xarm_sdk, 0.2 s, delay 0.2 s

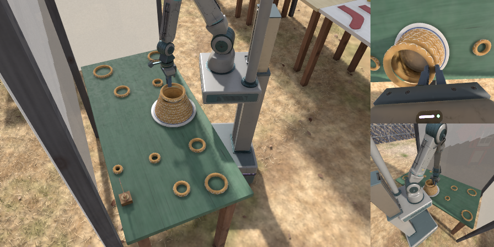R 349 81 158, -3 6 -100, 33 -94 -7, 15. Base. Camera 293 1309 1207, -2 -66 -75, -100 3 0
arm.set_servo_cartesian([349.2, 81.1, 157.6, -176.2, 0.4, 19.6])
arm.set_gripper_position(117)
base.move(0.0, 0.0, 0.0)

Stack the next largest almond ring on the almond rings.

arm.set_servo_cartesian([349.8, 80.7, 153.4, -176.2, 0.4, 19.5])
arm.set_gripper_position(94)
